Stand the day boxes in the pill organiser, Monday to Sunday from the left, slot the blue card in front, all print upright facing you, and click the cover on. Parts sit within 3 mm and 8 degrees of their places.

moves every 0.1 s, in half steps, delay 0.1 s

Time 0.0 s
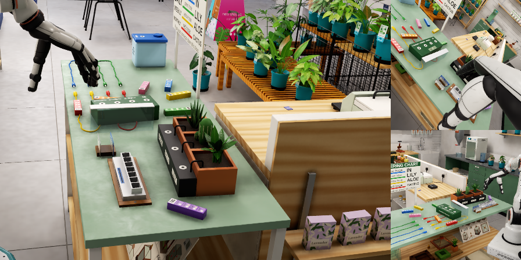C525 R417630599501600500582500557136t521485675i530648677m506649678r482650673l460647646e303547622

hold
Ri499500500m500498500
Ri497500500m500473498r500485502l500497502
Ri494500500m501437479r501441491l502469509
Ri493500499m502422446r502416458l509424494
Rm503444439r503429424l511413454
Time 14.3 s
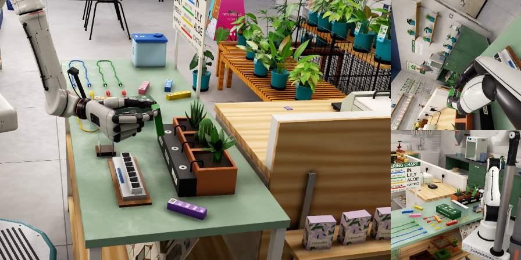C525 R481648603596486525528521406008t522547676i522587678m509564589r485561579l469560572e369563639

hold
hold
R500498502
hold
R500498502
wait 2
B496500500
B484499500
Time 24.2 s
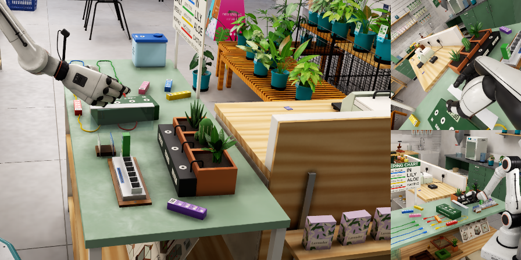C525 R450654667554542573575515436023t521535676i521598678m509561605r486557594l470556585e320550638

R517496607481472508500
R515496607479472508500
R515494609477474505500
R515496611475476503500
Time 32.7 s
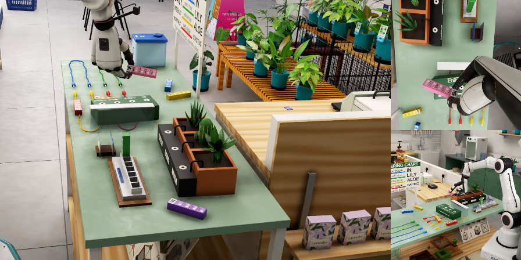C525 R455644680535560572486580441009t522544676i522585678m510563589r486560580l469559572e333555643

R491494439518528516500
R491494439518528514500
R489494440518526514500
R491494442518526514500
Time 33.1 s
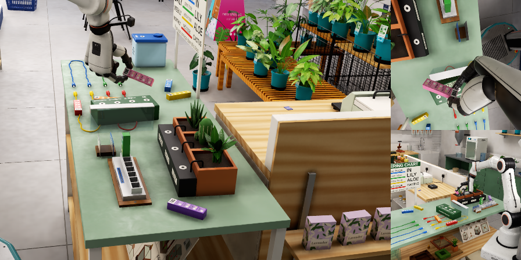C525 R454643666544554572465584458009t522544676i522585678m510563589r486560580l469559572e333555638

R491494440518526514500
R491494440520526515500
R491494442521528513500
R491494442521528513500
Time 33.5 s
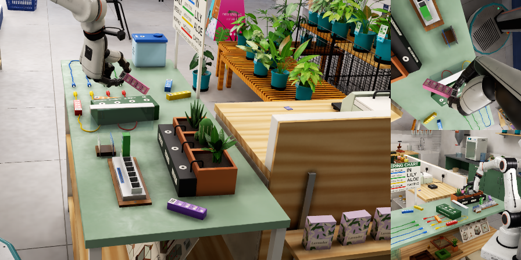C525 R453641652554548569448584483009t522544676i522585678m510563589r486560580l469559572e333555632

R491494442523526513500
R491494440523526513500
R491494442523524511500
R491494444523524511500
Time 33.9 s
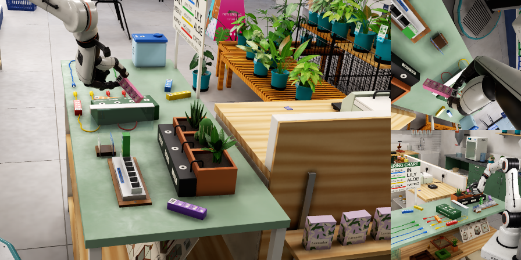C525 R452640640563543565439579506009t522544676i522585678m510563589r486560580l469559572e333556628

R491496442523526511500
R491494442525526511500
R491494444525524509500
R493494443525524509500
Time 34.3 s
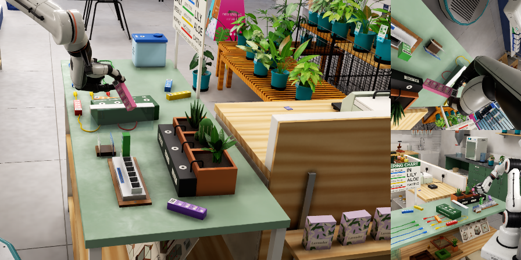C525 R451639627571538559436570532009t522544676i522585678m510563589r486560580l469559572e334557622

R491494442525524509500
R491494442527524507500
R491494444527522507500
R493496443527522507500
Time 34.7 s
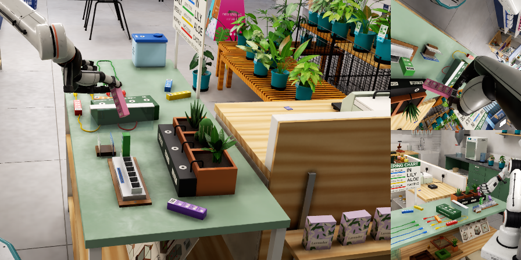C525 R450637614579532552440557556009t522544676i522585678m510563589r486560580l469559572e335559615

R495496443528522505500
R495498443528522505500
R495498441530522506500
R495500441530522504500
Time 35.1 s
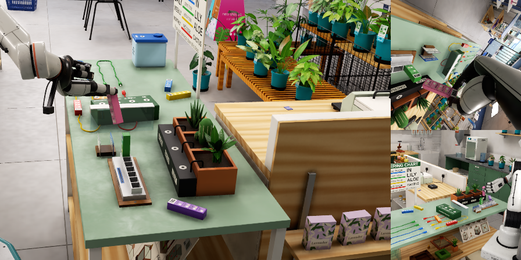C525 R449637600585527545448539576009t522544676i522585678m510563589r486560580l469559572e336563607

R497504439530520504500
R501508442530518504500
R505514440532518502500
R513524443534518502500
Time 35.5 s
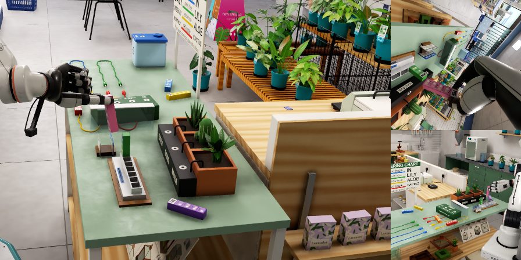C525 R449637586590521537459518590009t522544676i522585678m510563589r486560580l469559572e337569598

R520532450534514502500
R526544467534510502500
R532552486534508502500
R532550502526504501500
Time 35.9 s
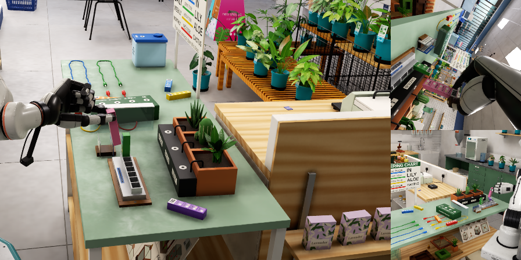C525 R453644575593515533468492594009t522544676i522585678m510563589r486560580l469559572e343581587

R527540511516502500500
R515520512508502499500
hold
hold
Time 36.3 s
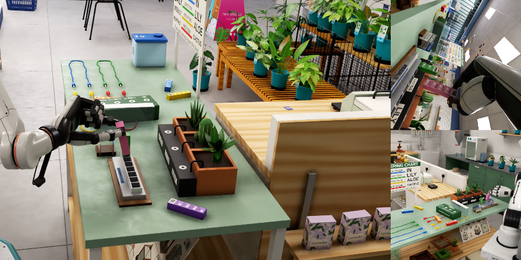C525 R459653575593511534469477592009t522544676i522585678m510563589r486560580l469559572e349591584

R498498502
hold
hold
R500498504
hold
